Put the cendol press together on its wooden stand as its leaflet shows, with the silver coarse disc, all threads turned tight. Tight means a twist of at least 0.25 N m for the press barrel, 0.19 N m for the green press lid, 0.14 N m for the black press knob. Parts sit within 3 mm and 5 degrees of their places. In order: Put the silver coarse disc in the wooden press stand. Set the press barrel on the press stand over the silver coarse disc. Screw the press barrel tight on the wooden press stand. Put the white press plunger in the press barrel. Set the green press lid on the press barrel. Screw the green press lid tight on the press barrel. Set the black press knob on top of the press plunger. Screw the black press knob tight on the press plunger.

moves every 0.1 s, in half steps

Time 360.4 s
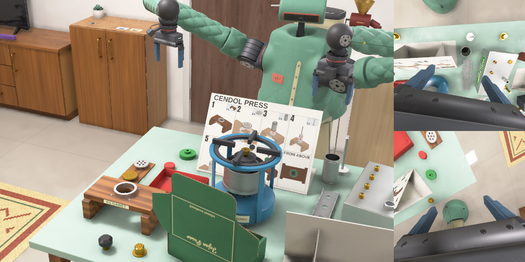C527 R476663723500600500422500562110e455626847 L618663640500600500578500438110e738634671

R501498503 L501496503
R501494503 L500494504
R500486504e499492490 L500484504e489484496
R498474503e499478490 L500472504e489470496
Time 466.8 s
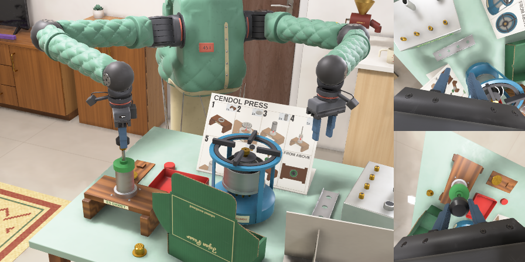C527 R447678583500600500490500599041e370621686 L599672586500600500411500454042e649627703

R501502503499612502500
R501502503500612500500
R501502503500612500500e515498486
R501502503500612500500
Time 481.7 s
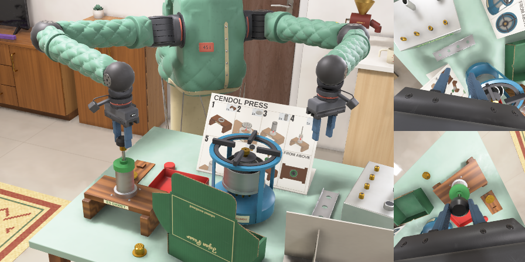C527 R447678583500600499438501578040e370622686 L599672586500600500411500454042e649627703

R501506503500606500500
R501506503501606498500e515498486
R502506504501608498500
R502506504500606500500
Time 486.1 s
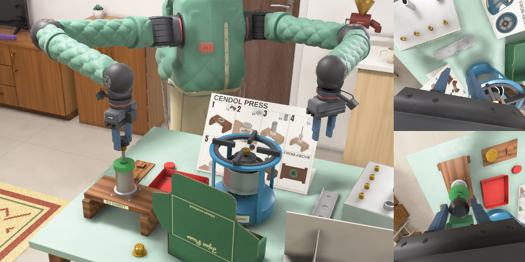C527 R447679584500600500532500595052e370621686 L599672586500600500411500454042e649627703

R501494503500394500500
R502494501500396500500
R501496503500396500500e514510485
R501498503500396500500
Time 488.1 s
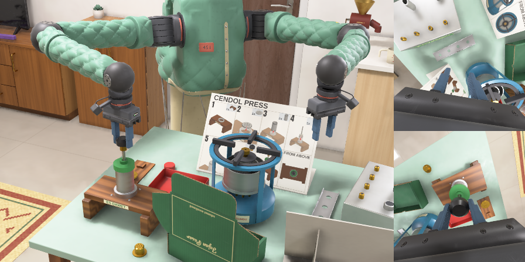C527 R447679583500600499423500564041e370623685 L599672586500600500411500454042e649626703

R502504504500606500500e514498488
R502504504500610500500
R502504504500606500500e517494487
R501504503501608498500
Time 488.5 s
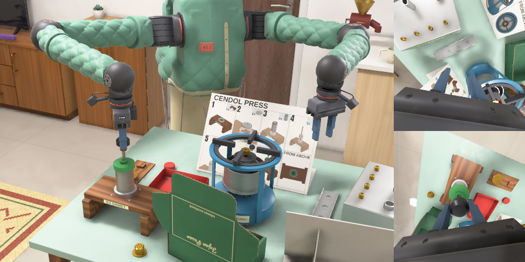C527 R447679583499600499483501599041e370621686 L599672586500600500411500454042e649627703

R502504504501608498500
R502504504500604500500e515498486
R502504504500604500500
R502504504498606499500
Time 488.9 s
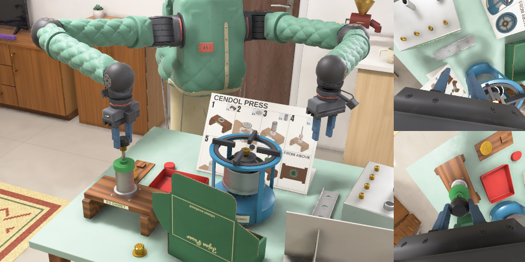C527 R447679583499600500567501574041e371620686 L599672586500600500411500454042e649627703

R502504504498608499500e514496488
R502504504500604500500
R502504504500606500500
R502504504498608499500e514496488
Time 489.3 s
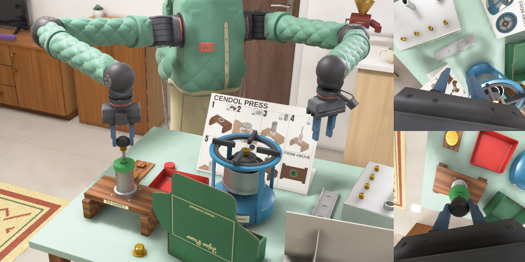C527 R447679583499600500600501504041e371619686 L599672586500600500411500454042e649627703

R502504504498608499500
R502504504498606499500
R502504501498610499500e518494485
R502504501500612500500
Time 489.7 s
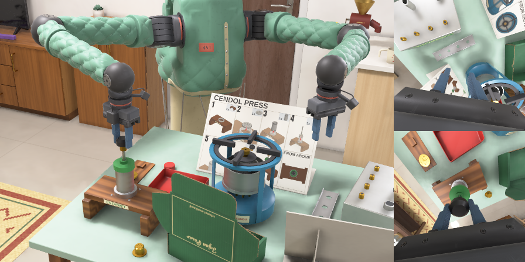C527 R447679583500600500571500430041e371616686 L599672586500600500411500454042e649627703

R502504504498612499500
R502504504498610499500e513496489
R501504503498610499500
R501504503500606500511
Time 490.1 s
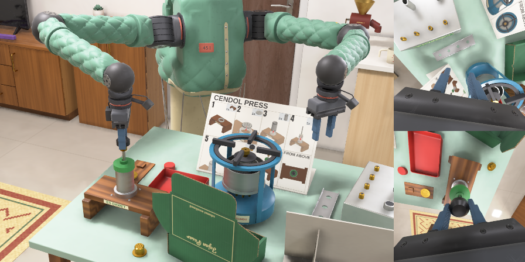C527 R447679583500600500494500400041e372614686 L599672586500600500411500454042e649627703

R501504503500568500500
R502504504500526500500
hold
hold
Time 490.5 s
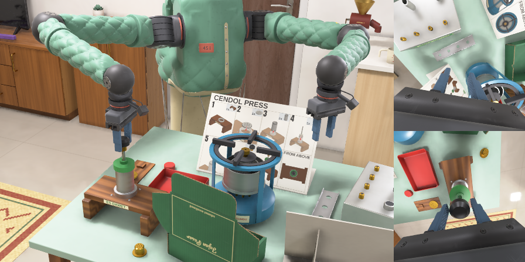C527 R447680583500600500465500406052e372615686 L599672585500600500411500454042e649627703

hold
hold
hold
R501496503499454502500e516502484
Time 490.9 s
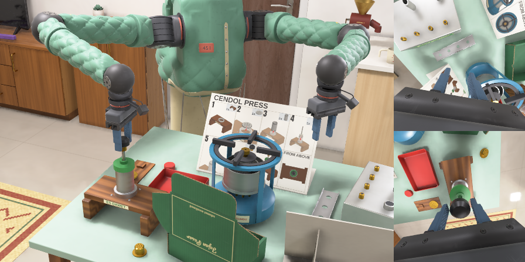C527 R447680584500600500465500406052e371615686 L599672586500600500411500454042e649627704

R501496503499408502500
R501496503500392500500e514508485
R501496503500394500500
R501496503500392500500
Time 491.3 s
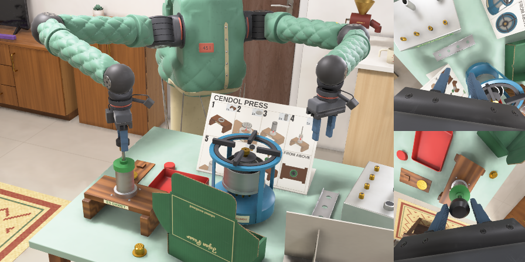C527 R447680583500600500538500407052e371616686 L599672586500600500411500454042e649627703

R502496504500394500500
R501496503500394500500e515508483
R501496503500396500500
R502496504500394500500
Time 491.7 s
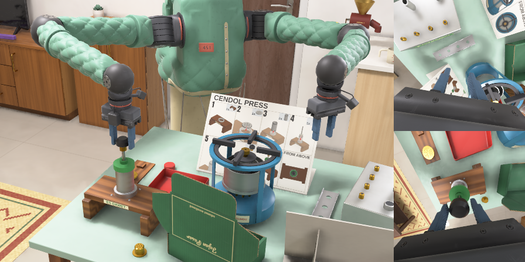C527 R447680583500600500593500464052e371618686 L599672586500600500411500454042e649626703

R502496504500396500500e515512483
R503494502500396500500
R501494503500396500500e516504484
R501496503500396500500
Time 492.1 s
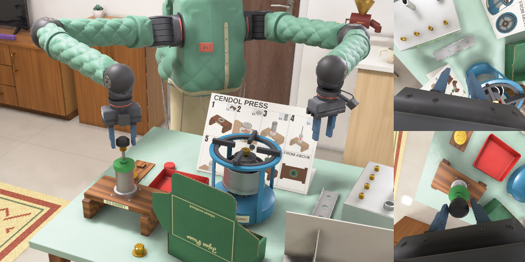C527 R447680583500600500591500542052e370619686 L599672586500600500411500454042e649626703

R502494504500394500500
R502496504500394500500e514510485
R501496503500396500500
R501494503500396500500
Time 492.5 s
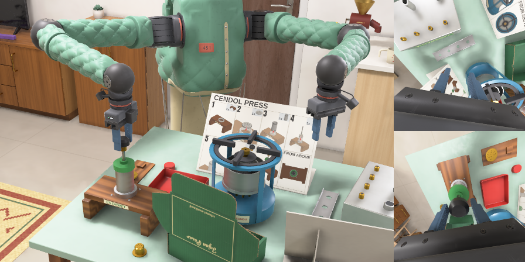C527 R447679583500600500532500595052e370621686 L599672586500600500411500454042e649626703

R501496503500396500500e514510485
R501496503500396500500
R502496504500394500500e516504484
R502496504500396500500
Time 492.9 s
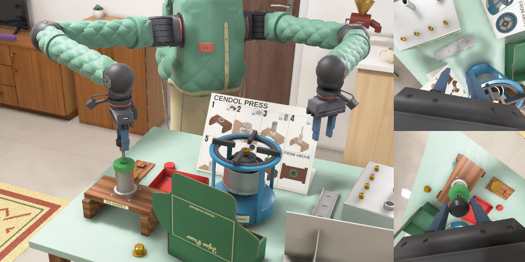C527 R447680584500600500455500590052e370622686 L599672586500600500411500454042e649627703

R501492503500394500500
R501496503500396500500e514508485
R501496503500394500500
R501496503500394500500
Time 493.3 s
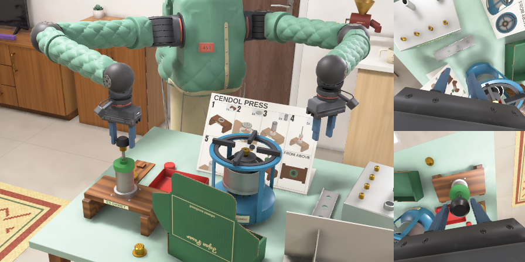C527 R447679583500600500404500529052e370623685 L599672586500600500411500454042e649626703

R501496503500396500460e516504484
R502494504500426500460
R502494504499470502460
R502496504500494500490
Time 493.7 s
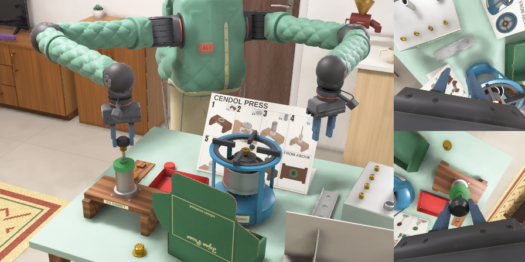C527 R447679583500600500403500477041e370624685 L599672586500600500411500454042e649627703

R501496503500500500490
R501496503500500500490
hold
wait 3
R502500504500546500500
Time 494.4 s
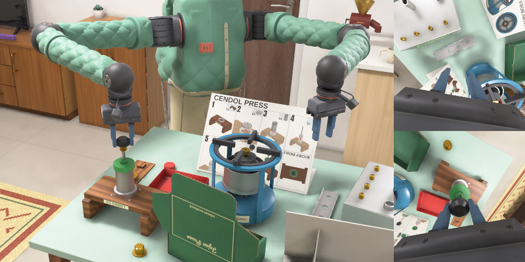C527 R447679583500600500403500476040e370624685 L599672586500600500411500454042e649627703

R502502504500590500500
R501504503500606500500e515500486
R501504503500608500500
R501504503500608500500
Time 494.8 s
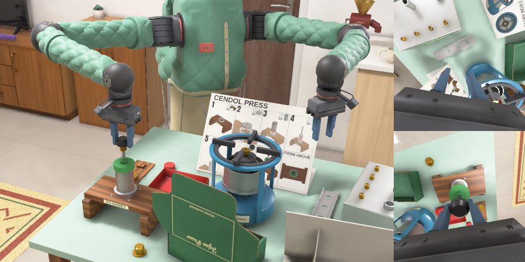C527 R447679583500600500408500539040e370623685 L599672586500600500411500454042e649627703

R502504504500606500500e515498486
R502504504500606500500
R502504504500608500500
R501504503500606500500e514498488
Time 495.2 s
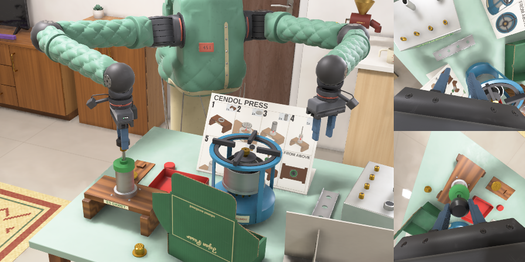C527 R447679583500600499474500597040e370622685 L599672586500600500411500454042e649627703

R501504503500608500500
R502504504500606500500e514498488
R502504504500608500500
R502506504500606500500e514498488
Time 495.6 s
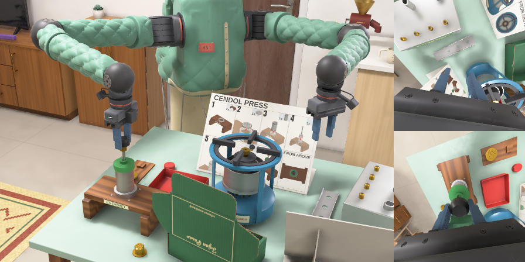C527 R447679583499600500552501585040e370621686 L599672586500600500411500454042e649627703

R502508504500608500500
R502512504500606500500e514500488
R501514503500608500500e514500488
R501518503501606498500e515500486
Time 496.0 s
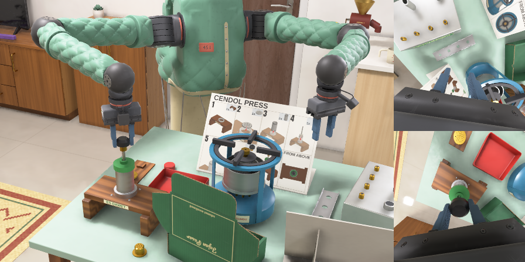C527 R447679584499600499598501520040e371619686 L599672586500600500411500454042e649627703

R502520501500606500500e515502486
R502524504500600500500e515502486
R502528504498572499500
R501530503500544500500
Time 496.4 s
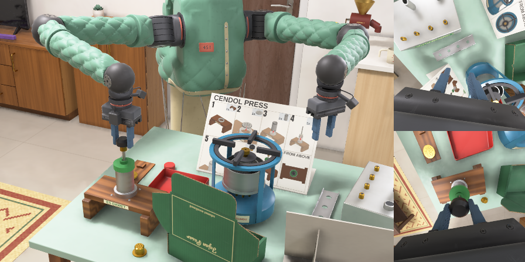C527 R447679584499600499588500453041e371617686 L599672586500600500411500454042e648627703

R501530503501534498500
R501530503501532498500
R501530503500524500500
R501530503500516500500
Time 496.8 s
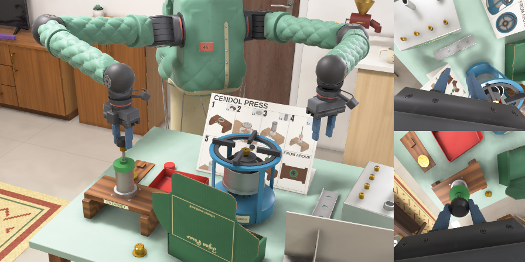C527 R447679583500600499576500435040e371617685 L599672586500600500411500454042e648627703

R501530503500512500500
R500530504500512500500
R501530503500512500500
R502498501500496500500 L501498503
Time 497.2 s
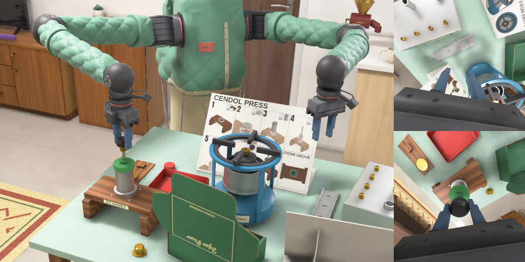C527 R447679583500600499571500429040e371617685 L599672586500600500411500454042e648627703

hold
hold
hold
hold
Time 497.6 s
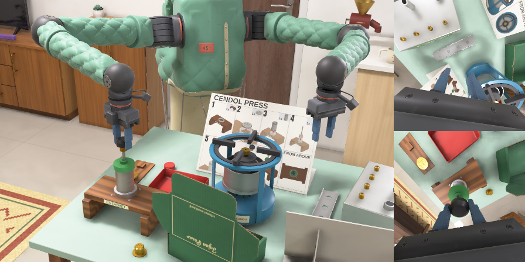C527 R447679583500600499573500432040e371618686 L599672586500600500411500454042e649627703

R501508505
R502516504
R501522503500502500500
R501526503500504500500
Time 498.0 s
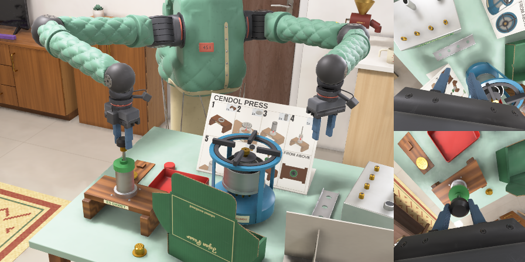C527 R448679583499600498573499431040e371618686 L599672586500600500411500454042e649627703

R499528502503510499500
R499528502503516499500
R501528503500514500500
R501528503500510500500
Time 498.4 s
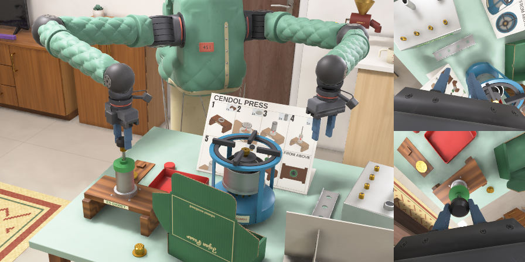C527 R447679583500600499567499426040e371618685 L599672586500600500411500454042e648627703

R502498501500498500500
hold
hold
R501498505
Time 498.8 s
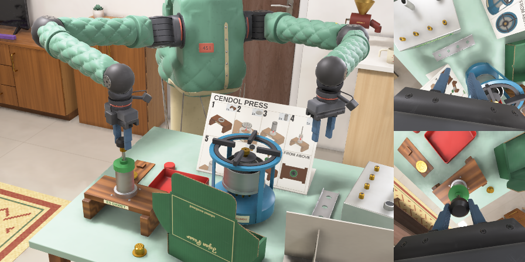C527 R447679583500600500568500426040e371618686 L599673585500600500411500454042e648627703

hold
R501494505
R502494504
hold
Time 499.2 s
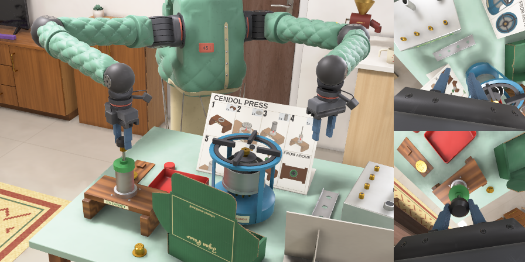C527 R447679583500600499568500426040e371618686 L599672586500600500411500454042e649627703

hold
R502494504500500500514
hold
hold
